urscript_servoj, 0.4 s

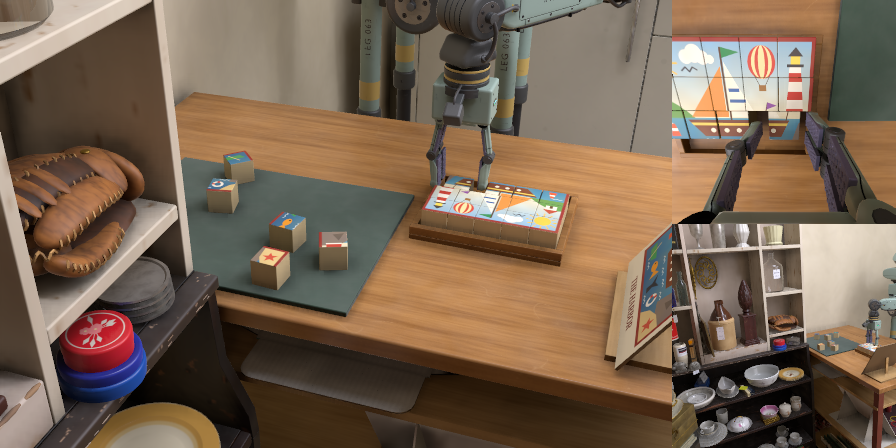R joints -84 105 83 117 74 90 -34, 616 166 57, 0 1 -100, -1 -100 -1, 54. Torso joints 579. Base. Camera 1742 383 657, -80 -30 -52, -34 94 -1
servoj([-1.4591, 1.8373, 1.4433, 2.0470, 1.2865, 1.5635, -0.5885])
rq_move(140)
set_torso([0.579])
set_base([0.000, 0.000, 0.0000])

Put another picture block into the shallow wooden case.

servoj([-1.3351, 1.9371, 1.5085, 2.1426, 1.4779, 1.6723, -0.7841])
set_base([0.000, 0.000, 0.0001])
